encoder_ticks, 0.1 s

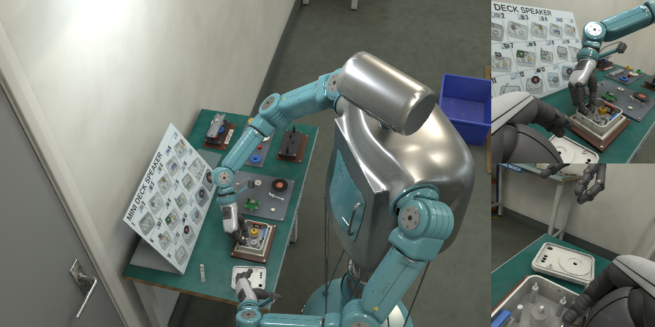R joints 40 39 -67 72 104 -50 -47, 391 -157 835, -36 21 -91, 50 87 1, 5, tips 15 33 124, 16 60 125, 7 45 63. L joints 35 22 -38 67 93 -80 -29, 390 78 927, -64 -38 -67, -51 86 0, 96, tips 15 12 123, 21 -106 124, 4 -106 125. Torso joints 428. Base. Camera 556 856 2367, -12 -65 -75, -97 25 -6
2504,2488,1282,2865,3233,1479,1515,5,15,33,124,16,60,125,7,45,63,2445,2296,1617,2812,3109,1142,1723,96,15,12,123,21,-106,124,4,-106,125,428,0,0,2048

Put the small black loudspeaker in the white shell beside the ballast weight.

2505,2488,1282,2865,3233,1479,1516,0,16,38,123,17,55,124,7,45,63,2446,2296,1617,2812,3109,1142,1723,96,15,12,123,21,-106,124,4,-106,125,428,0,0,2048
